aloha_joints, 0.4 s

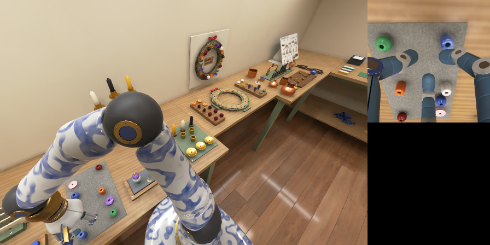R joints -13 23 46 115 -21 51 10, 310 311 88, 0 0 -100, 50 87 0, 31, tips 0 -24 147, 21 11 146, -21 12 146. Torso joints 434. Base. Camera 6 102 683, 58 -43 -69, -60 -80 0
[-0.219, 0.394, 0.810, 2.001, -0.371, 0.895, 0.181, 0.22, 0.000, -0.024, 0.147, 0.021, 0.011, 0.146, -0.021, 0.012, 0.146, 0.434, 0.000, 0.000, 0.000]

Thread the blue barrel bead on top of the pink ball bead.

[-0.321, 0.462, 0.782, 1.938, -0.416, 0.897, 0.265, 0.22, 0.000, -0.024, 0.147, 0.021, 0.012, 0.147, -0.021, 0.012, 0.147, 0.434, 0.000, 0.000, 0.000]
